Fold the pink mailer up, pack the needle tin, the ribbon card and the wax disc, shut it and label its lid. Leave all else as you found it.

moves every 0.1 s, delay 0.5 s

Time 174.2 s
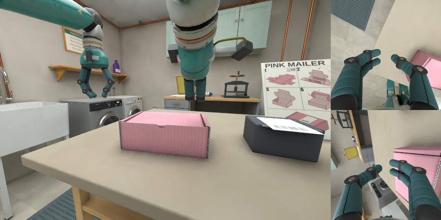C510 R524501325525553581484585449023t500479644i512519646m488519646e577442293 L443505357500600500600500508023t500521645i512481646m488480646e420457286 E496510

B488496481
B477492464
R502498496 B467490450
B461489442
B461489441
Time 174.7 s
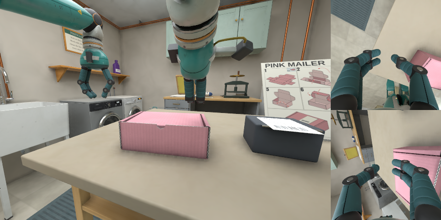C510 R524501325525553581484585449028t500477645i512521646m488522646e577442293 L443505357500600500600500508023t500521645i512481646m488480646e420457286 E496510

B467490449
B477493463
B489497482
hold
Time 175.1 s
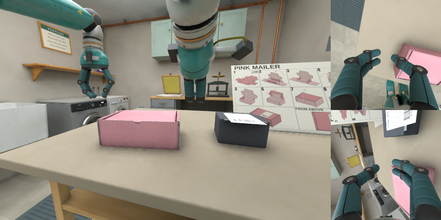C510 R523501325525553581484585449028t500477645i512521646m488522646e576442293 L443505357500600500600500508023t500521645i512481646m488480646e420457286 E496510

hold
hold
hold
hold
